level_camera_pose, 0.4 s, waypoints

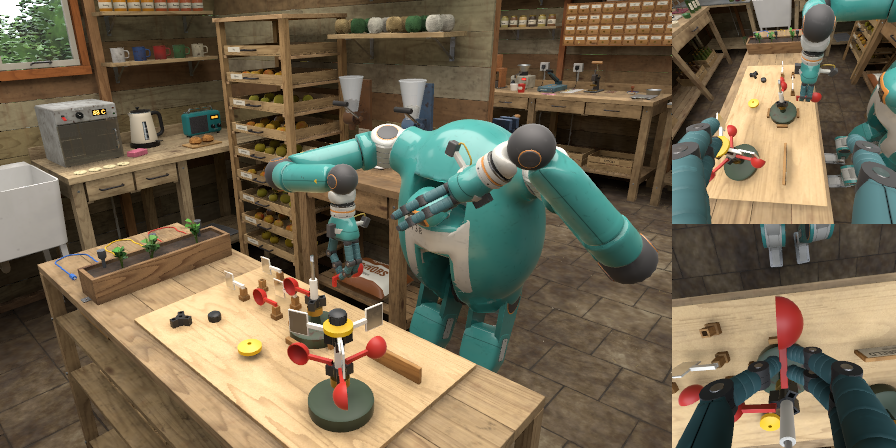R -2 566 1131, -3 100 -5, 66 -2 -75, 3, tips 0 -11 145, 12 9 146, -12 9 146. L 157 332 899, -61 62 49, 69 11 71, 126, tips 0 75 145, 12 -74 147, -12 -74 147. Base. Camera 715, -1 36 93, 100 3 0
R500641533497600495566498425003t500500500i500500500m500500500 L539583475439562549569511571126t500500500i500500500m500500500 B500500500

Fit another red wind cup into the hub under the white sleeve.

R504641523493600496527498404000t500514493i500489495m500489495 L539583475439562549569511572126
